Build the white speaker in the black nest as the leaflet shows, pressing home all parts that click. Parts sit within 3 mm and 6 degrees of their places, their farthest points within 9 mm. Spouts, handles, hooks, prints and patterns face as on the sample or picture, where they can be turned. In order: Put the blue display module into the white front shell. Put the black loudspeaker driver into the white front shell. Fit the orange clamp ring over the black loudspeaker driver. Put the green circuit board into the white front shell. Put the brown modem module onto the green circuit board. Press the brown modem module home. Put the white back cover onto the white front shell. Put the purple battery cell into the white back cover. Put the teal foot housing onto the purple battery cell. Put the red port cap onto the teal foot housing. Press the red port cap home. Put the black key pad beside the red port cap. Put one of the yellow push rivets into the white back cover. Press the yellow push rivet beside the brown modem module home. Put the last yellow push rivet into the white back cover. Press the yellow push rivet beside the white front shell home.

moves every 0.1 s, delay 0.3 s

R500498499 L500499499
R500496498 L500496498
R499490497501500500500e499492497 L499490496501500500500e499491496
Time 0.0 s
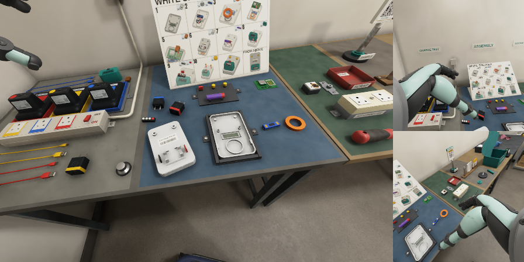C551 R568524278446568550583535542080t513490603i518589604m503590605e627524215 L456515296556564553541534415080t513510603i518411604m503411605e373527251 E512531

R499482496e499483493 L499483495e498482492
R499476495e498476492 L499477495e498474489
R499474496e498475495 L499473496e498471488
R500473499501500500500e498475496 L499473498e499470488
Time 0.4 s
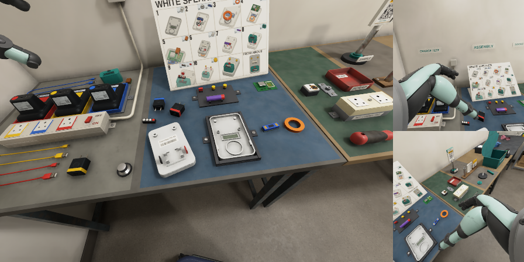C550 R568524279446568550583535543080t513490603i518589604m503590605e627525215 L456515297556563553541535416080t513510603i518411604m503411605e373528252 E512531

R500476501e498475495 L500476500e499471488
R500480500e498477494 L500479500e498473489
R500479499e498477495 L500479499e498473488
R500480499e498477495 L500480498e498473488
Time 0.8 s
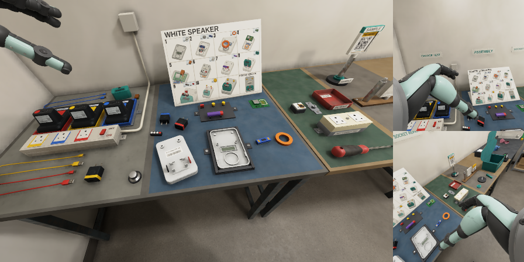C547 R570526286446567551584535543080t513490603i518589604m503590605e628528220 L458517305557563553541535416080t513510603i518411604m503411605e374530256 E512531

R500480499e498477495 L500480499e499473489
R500480499e498478496 L500480500e499473489
R500481500e498479497 L499481500e499473489
R500480501e498477497 L499479500e500471488
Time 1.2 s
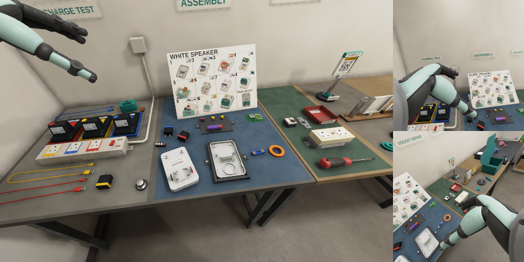C543 R572530293446567551584535542080t513490603i518589604m503590605e628530224 L459521312557563553540535415080t513510603i518411604m503411605e375530259 E512531

R500480500499500500500e498477496 L500479500e500470488
R500480499e498478497 L500481500e501470488
R501482500e498480497 L500483500e501469488
R501486501e499480495 L500486500e501469488
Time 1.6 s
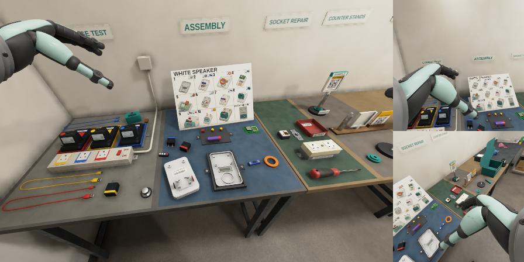C541 R573533300446567551584535542080t513490603i518589604m503590605e629531228 L461524320557563553540535415080t513510603i518411604m503411605e376529260 E512531

R500493501e499487497 L500492500499500500500e501479491
R500498500 L500497500
L500500501
hold
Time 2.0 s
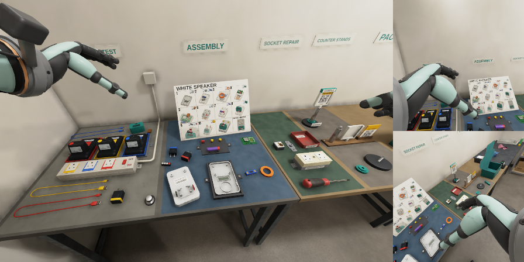C538 R575538307446568550584535542080t513490603i518589604m503590605e629533232 L462529327557563553540535415080t513510603i518411604m503411605e378527261 E512531

hold
R499497498500500500500
B502499501
R500498498 B511494504
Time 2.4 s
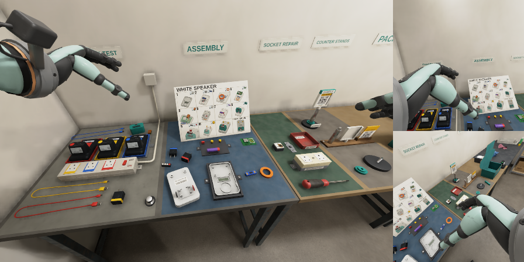C538 R575538307446568550584535542080t513490603i518589604m503590605e629532232 L463529327557564552540534415080t513510603i518411604m503411605e378525260 E512531

B523487508
B535481512
B544476515
B550473518
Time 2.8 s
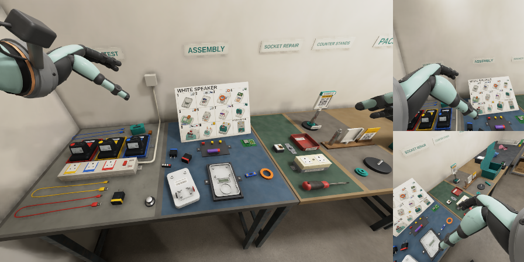C537 R575538308447568551584535542080t513490603i518589604m503590605e630532233 L463529327557563553540534415080t513510603i518411604m503411605e379526262 E512531

B552472518
B551474517
B545476516
B537480514
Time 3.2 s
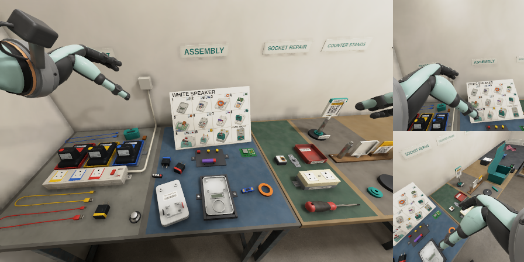C538 R575539308446568550584536542080t513490603i518589604m503590605e627532229 L463529327557564552540534415080t513510603i518411604m503411605e376525258 E512531

B526486509
B514493504
hold
hold
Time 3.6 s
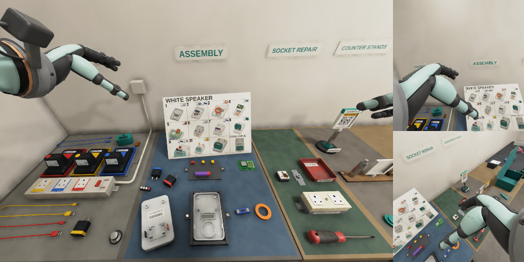C538 R574539307446568550584536542080t513490603i518589604m503590605e627532229 L462529326557564552540534415080t513510603i518411604m503411605e376525258 E512531

hold
hold
hold
hold
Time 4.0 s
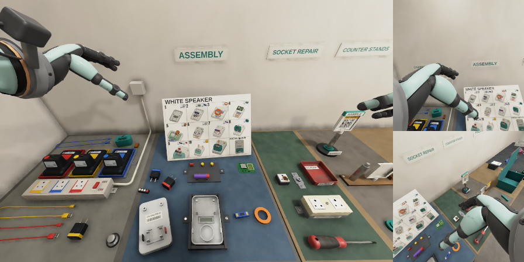C538 R575538307446568550584535542080t513490603i518589604m503590605e630532232 L462529326557563552540534415080t513510603i518411604m503411605e378526261 E512531

hold
hold
hold
hold
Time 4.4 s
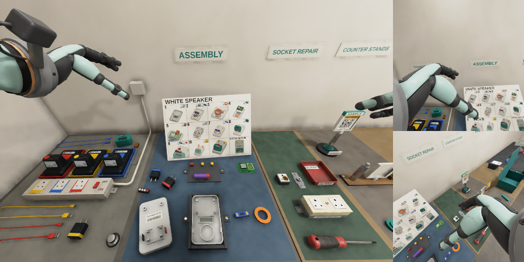C538 R575538308446568550584536542080t513490603i518589604m503590605e629532232 L462529327557564552540534415080t513510603i518411604m503411605e378525260 E512531

Rm500499500
Ri498500500m500484499
Ri496500500m500463488
Ri496500500m501453468
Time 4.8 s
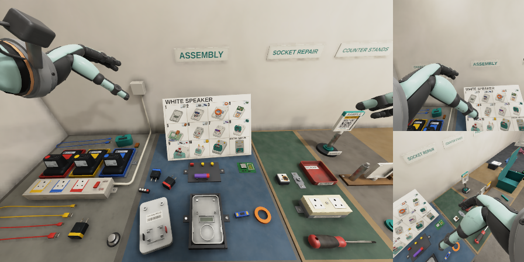C538 R575538307446568550584535542080t513490603i518589604m503590605e629532232 L463529327557564552540534415080t513510603i518411604m503411605e378525261 E512531

Ri497500500m502465463
hold
hold
Rm500498494
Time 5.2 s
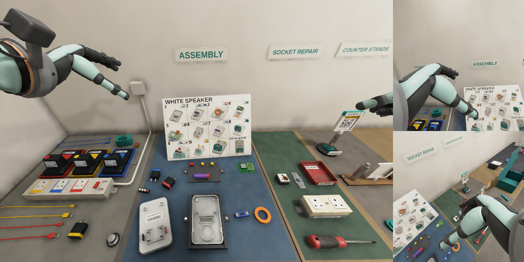C538 R575538307446568550584535542064t513490603i514589604m504545584e629532232 L462529327557564552540534415080t513510603i518411604m503411605e378525260 E512531

Rm500500495
Rm500500497 E497511
E488535
E478565
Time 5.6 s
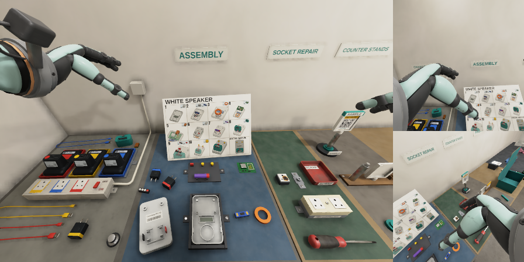C538 R575538307446568550584535542060t513489603i513589604m505536565e629532232 L463529327557564552540534415080t513510603i518411604m503411605e378525260 E512531

E472583
E474580
E482555
hold
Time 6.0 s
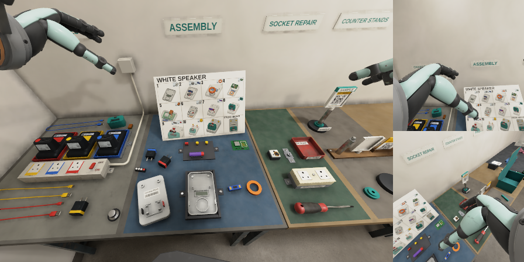C548 R570535312444568547581535546060t513489603i513589604m505536563e629529240 L457526326554564555545534417080t513510603i518411604m503411605e377522254 E509540

hold
hold
hold
hold
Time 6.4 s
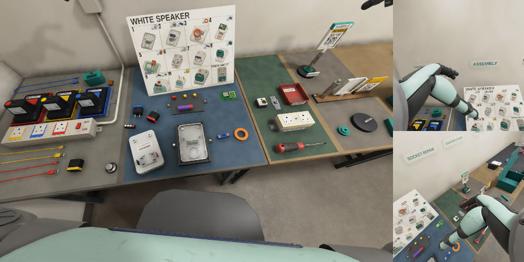C561 R564531320440568543577535552060t513489603i513589604m505536563e628525252 L450522324549564559551534421080t513510603i518411604m503411605e375518247 E504554

hold
R492503500500496504500t500502501i500498501 L498509500496502503500
R483507501500491510500t500507501i500493501 L495521501490504506500
R474510501500486518500t500512501i500489501 L492534501485506508500
R468509500499483525500t500512501i500488501 L491544499481510510500
R467503496499484532500i500492499 L490549495479513510500
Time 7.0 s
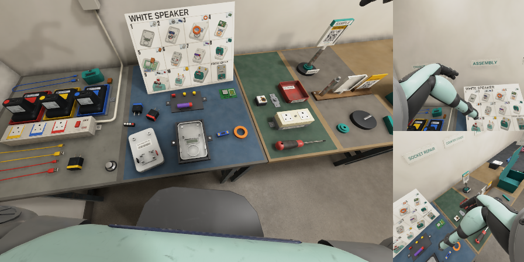C562 R562531320438566541575537554060t513490603i513588604m505536563e628526253 L450523324549566557550533420080t513510603i518411604m503411605e375519247 E504554

R469495493499487538500t500506499i500492499 L490550492478516508500
R477488492497490541500t500503498i500490499e505543501 L488549488479519506500
R487482493495493541500t500507499i500488500e503551504 L486549485481521503500
R497478495494496541500t500510500i500495500 L483548484484522499500
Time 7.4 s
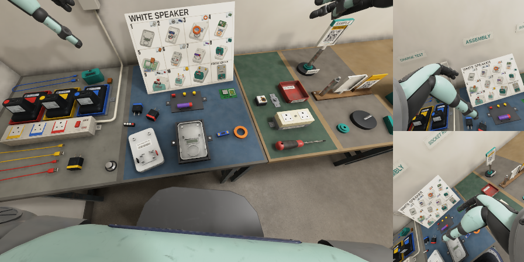C562 R549534320411539524544559568039t513503606i513574606m505536563e631535253 L446543323545584530534515407080t513510603i518411604m503411605e372528251 E504554

R505477496492498541500t500511500i500495500 L480547483488521496500
R513476497491499541500t500505500i500493499m500500499 L478546483492519493500
R519477497490499541500t502523494i503474492m500500498 L477547483495516492500
R525479499488499540500t500502500i499500500m500501500 L477547483497513491500
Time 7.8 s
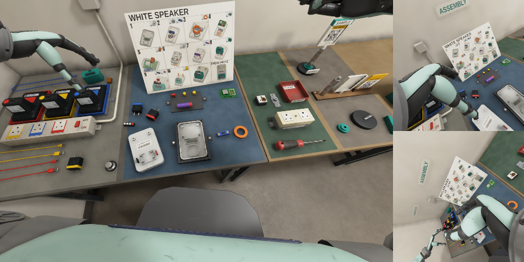C562 R542525317403481513495575566027t513510605i513563605m505536563e632555253 L440565316544589491503489401080t513510603i518411604m503411605e368553253 E504554

R530482501487498539500t501512497i501492498m500500499 L478546482499511491500
R533486502486497539500t499492502i498513503m500500501 L479547480501509491500e523547465
R535489503486496539500 L481547479502508491500e527543466
R537493504485495539500 L483547478503506492500e528536467
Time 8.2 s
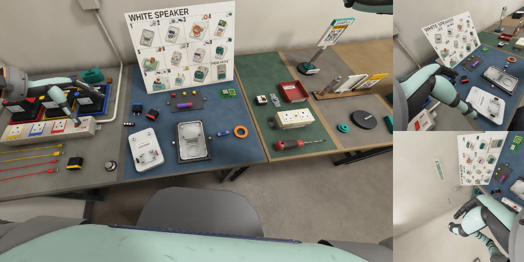C562 R551514317430431520449567554003t514526603i515547602m505537561e628577253 L430586309551581472476482405080t513510603i518411604m503411605e371581241 E504554

R538497506484494538500 L483547477504504493500e528529469
R537503509484493537500 L485545477504503493500e528525472
R535508512483492536500 L488542477504503494500e527520477
R533516517482493535500 L491533482503502496500e521514484
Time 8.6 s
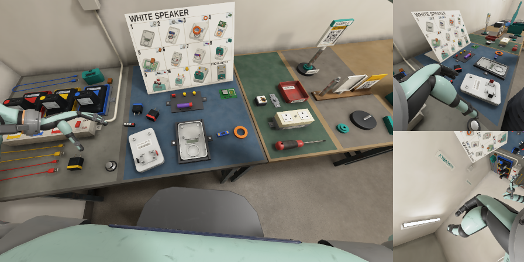C562 R568510319477409535415536538015t513520604i513559605m505536562e621593250 L422608300559574467463489408080t513510603i518411604m503411605e382600225 E504554

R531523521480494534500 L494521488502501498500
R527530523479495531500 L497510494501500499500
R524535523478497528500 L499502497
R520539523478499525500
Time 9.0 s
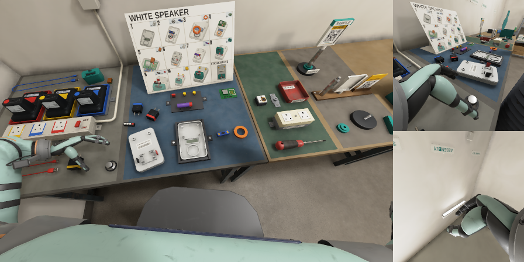C562 R585514326520421558403493524017t513518605i513560605m505536562e621597244 L416626291565569469459499409080t513510603i518411604m503411605e394609214 E504554

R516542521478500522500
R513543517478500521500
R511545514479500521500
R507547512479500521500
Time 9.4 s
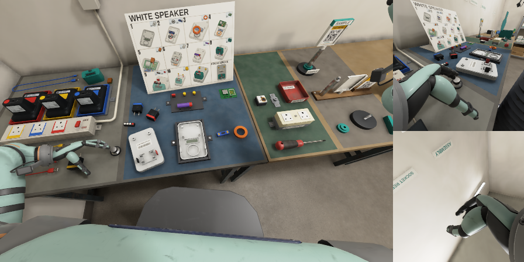C562 R596531337544458579413459527017t513518605i513560605m505537562e627589237 L415629289566569470459500409080t513510603i518411604m503411605e395610213 E504554

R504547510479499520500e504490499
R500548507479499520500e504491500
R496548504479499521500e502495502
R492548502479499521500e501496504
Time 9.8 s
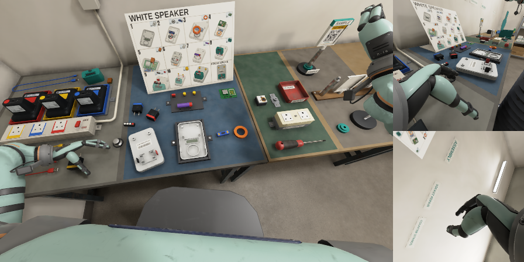C562 R602553344551501586429445543017t513518605i513560605m505537562e629586234 L415629289566569470459500409080t513510603i518411604m503411605e395610213 E504554

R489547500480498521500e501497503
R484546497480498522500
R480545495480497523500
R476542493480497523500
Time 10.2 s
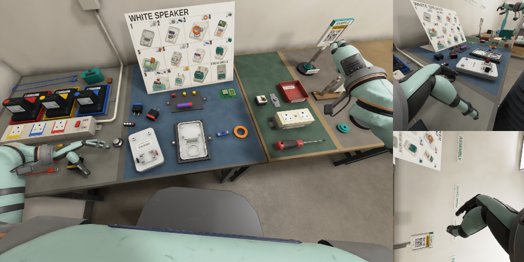C562 R600577347543542580446441560017t513518605i513560605m505537562e630584235 L415629289566569470459500409080t513510603i518411604m503411605e395610213 E504554

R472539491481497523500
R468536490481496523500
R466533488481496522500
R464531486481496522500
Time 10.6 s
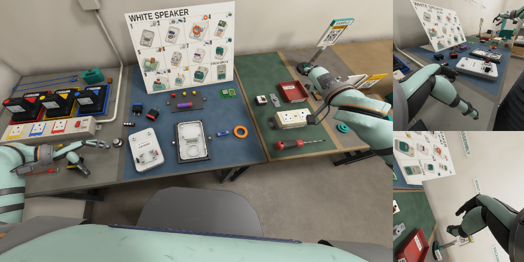C562 R591598345520575563464445576017t513518605i513560605m505537562e629585237 L415629289566569470459500409080t513510603i518411604m503411605e395610213 E504554

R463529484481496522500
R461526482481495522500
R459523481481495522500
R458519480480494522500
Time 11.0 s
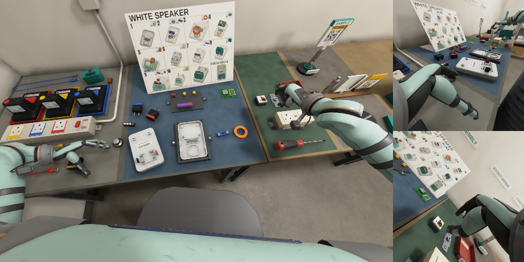C562 R575615339488591540477459588017t513518605i513560605m505537562e627588240 L415629289566569470459500409080t513510603i518411604m503411605e395610213 E504554

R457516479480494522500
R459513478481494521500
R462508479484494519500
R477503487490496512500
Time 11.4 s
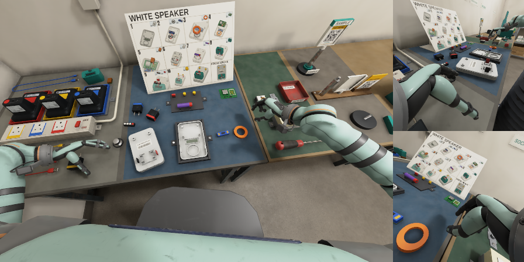C562 R555626330455589511481479596017t513518605i513560605m505537562e624590245 L415629289566569470459500409080t513510603i518411604m503411605e395610213 E504554

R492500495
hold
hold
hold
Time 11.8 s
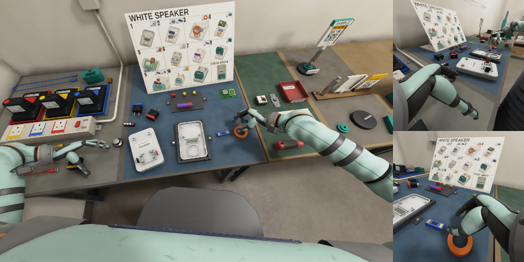C562 R539630322434574487477496597017t513518605i513560605m505537562e621593249 L415629289566569470459500409080t513510603i518411604m503411605e395610213 E504554

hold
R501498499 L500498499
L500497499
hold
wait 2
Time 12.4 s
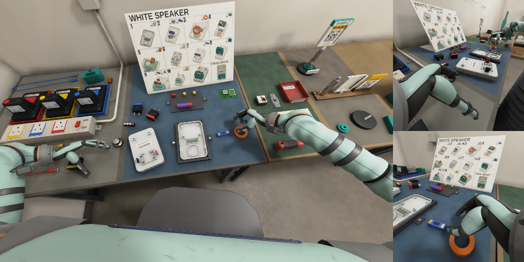C562 R539630322433573487476496597017t513518605i513560605m505537562e621594249 L415629289566569470459500409080t513510603i518411604m503411605e395610213 E504554

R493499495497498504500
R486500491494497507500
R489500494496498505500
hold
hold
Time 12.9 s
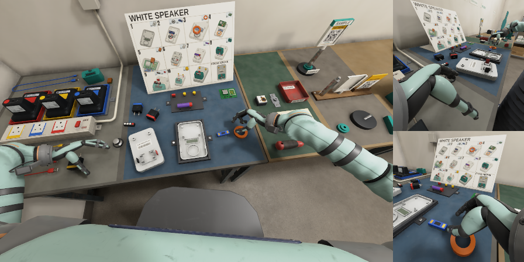C562 R538630321432571485475497597017t513518605i513560605m505537562e621594249 L415628289566569470459500409080t513510603i518411604m503411605e395610213 E504554

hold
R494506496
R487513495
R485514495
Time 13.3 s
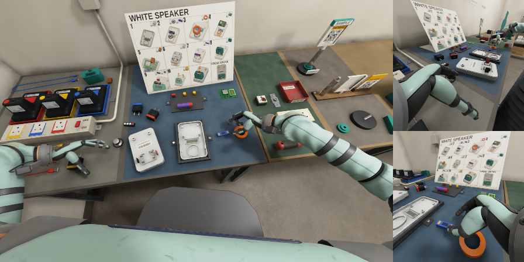C562 R535630319429568481474499597017t513518605i513560605m505537562e620595250 L415628289566569470459500409080t513510603i518411604m503411605e395610213 E504554

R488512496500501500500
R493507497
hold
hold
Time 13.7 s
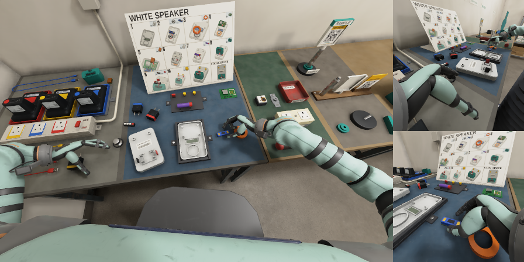C562 R530636318429568481474499597017t513518605i513560605m505537562e617599250 L415628289566569470459500409080t513510603i518411604m503411605e395610213 E504554

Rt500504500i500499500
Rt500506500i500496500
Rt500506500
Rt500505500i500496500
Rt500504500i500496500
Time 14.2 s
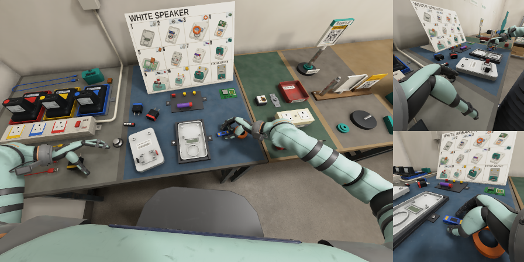C562 R529637318429568482475500597015t513520605i513560605m505536562e615601249 L415628289566569470459500409080t513510603i518411604m503411605e395610213 E504554

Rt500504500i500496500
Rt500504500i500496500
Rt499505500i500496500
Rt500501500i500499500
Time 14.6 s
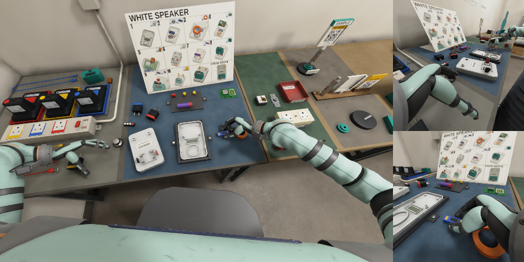C562 R529637318429568482475500597007t513526605i513555605m505536562e616601249 L415628289566569470459500409080t513510603i518411604m503411605e395610213 E504554

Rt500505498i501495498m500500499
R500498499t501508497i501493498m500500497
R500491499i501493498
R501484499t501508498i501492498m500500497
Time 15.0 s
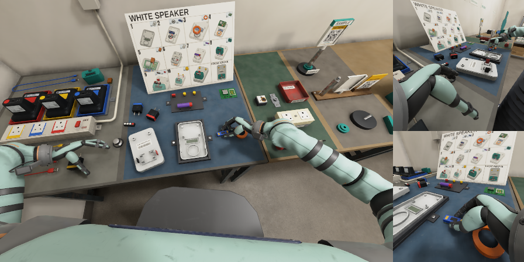C562 R529637318429568482475499597004t513528605i513553605m505537562e616601249 L415628289566569470459500409080t513510603i518411604m503411605e395610213 E504554

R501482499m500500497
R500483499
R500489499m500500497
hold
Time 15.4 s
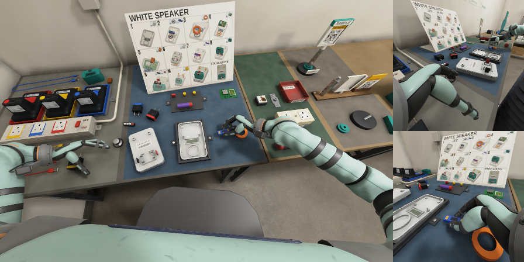C562 R529633318429568482475499597003t513529604i513552605m505537559e616600250 L415628289566569470459500409080t513510603i518411604m503411605e395610213 E504554

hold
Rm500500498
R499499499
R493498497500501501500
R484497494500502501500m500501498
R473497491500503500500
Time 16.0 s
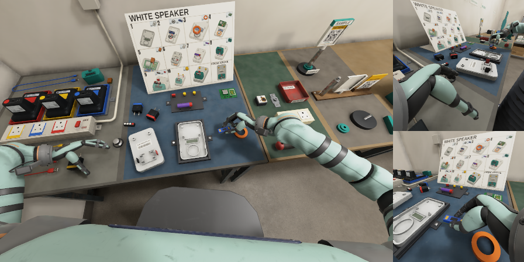C562 R529630318429568482475499597003t513529605i513552605m505537555e618598250 L415628289566569470459500409080t513510603i518411604m503411605e395610213 E504554

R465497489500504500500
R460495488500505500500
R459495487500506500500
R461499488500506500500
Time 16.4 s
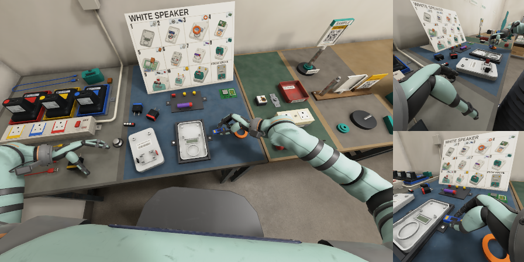C562 R522629316428567483477500597003t513529605i513552605m505538553e613603250 L415628289566569470459500409080t513510603i518411604m503411605e395610213 E504554

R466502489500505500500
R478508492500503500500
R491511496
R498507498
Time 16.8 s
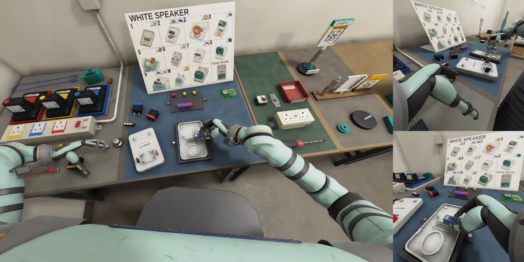C562 R504628311427567489485500599003t513529605i513552605m505538553e597616249 L415628289566569470459500409080t513510603i518411604m503411605e395610213 E504554

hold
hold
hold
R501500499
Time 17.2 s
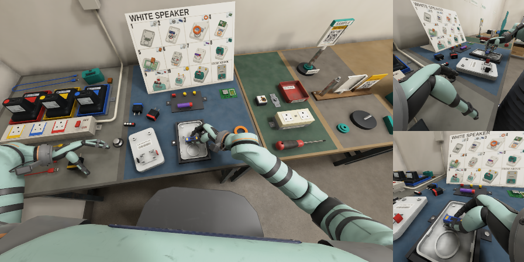C562 R498632309427567491488500599003t513529605i513552605m505538553e590620246 L416628289566569470459500409080t513510603i518411604m503411605e395610213 E504554

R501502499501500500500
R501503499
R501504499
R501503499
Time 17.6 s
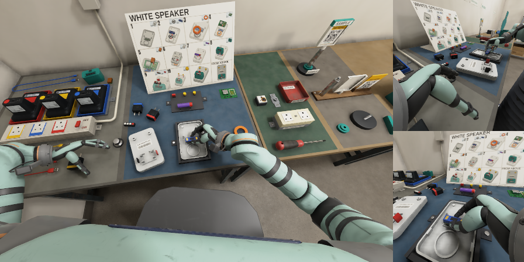C562 R498633309427567491488500599003t513529605i513552605m505538553e590621246 L415629289566569470459500409080t513510603i518411604m503411605e395610213 E504554

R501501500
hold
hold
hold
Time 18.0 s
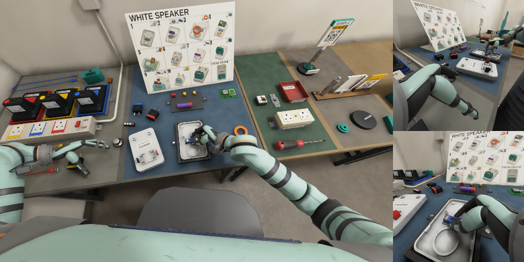C562 R498635309427567492488499599003t513529605i513552605m505538553e590621245 L415628289566569470459500409080t513510603i518411604m503411605e395610213 E504554

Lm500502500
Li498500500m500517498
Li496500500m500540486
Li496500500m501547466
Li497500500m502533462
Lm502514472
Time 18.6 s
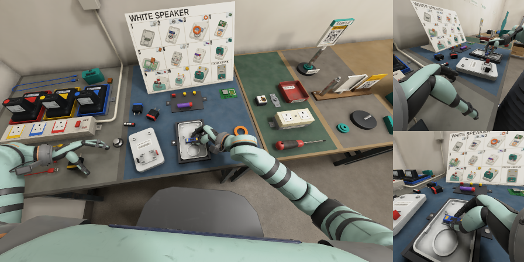C562 R498635309427567492488499599003t513529605i513552605m505538553e590621245 L415628289566569470459500409080t513510603i517411604m503422604e395610213 E504554

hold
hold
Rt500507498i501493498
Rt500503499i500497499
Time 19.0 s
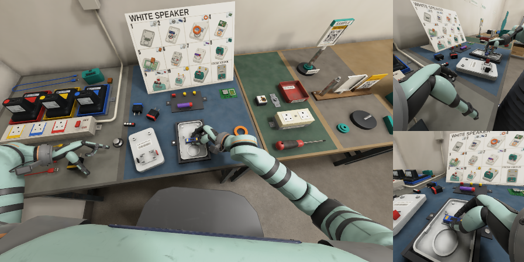C562 R498635309427567492488499599003t513529605i513552605m505538553e590621245 L415628289566569470459500409060t513510603i513411604m505463565e395610213 E504554

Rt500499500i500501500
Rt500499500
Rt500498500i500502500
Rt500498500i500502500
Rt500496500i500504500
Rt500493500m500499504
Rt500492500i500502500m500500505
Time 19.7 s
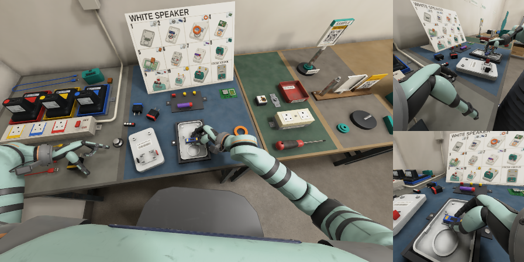C562 R498635309427567492488499599006t513527605i513554605m505538553e590621245 L415628289566569470459500409060t513510603i513411604m506464563e395610213 E504554

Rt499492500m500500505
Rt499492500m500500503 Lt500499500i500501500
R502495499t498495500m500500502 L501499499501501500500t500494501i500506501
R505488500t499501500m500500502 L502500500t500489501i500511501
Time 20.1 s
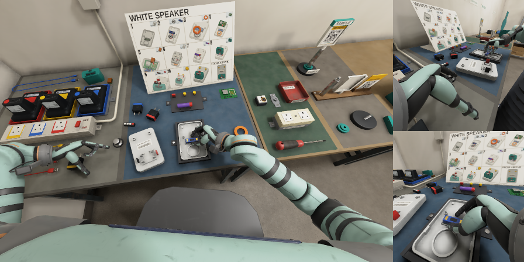C562 R498635310427567492488499599011t514523604i513558605m505537556e590621245 L415629289566569470459500409060t513510603i513411604m506464563e395610213 E504554

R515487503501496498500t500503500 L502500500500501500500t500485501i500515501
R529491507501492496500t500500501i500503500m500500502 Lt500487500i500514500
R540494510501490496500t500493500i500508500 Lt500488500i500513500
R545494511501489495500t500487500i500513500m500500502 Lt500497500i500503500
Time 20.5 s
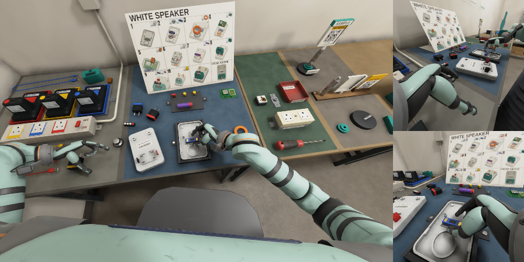C562 R499632310427568491487499599016t512518604i513558605m505537559e591620246 L416629290566569470458501409048t513502604i513420605m506464563e396610213 E504554

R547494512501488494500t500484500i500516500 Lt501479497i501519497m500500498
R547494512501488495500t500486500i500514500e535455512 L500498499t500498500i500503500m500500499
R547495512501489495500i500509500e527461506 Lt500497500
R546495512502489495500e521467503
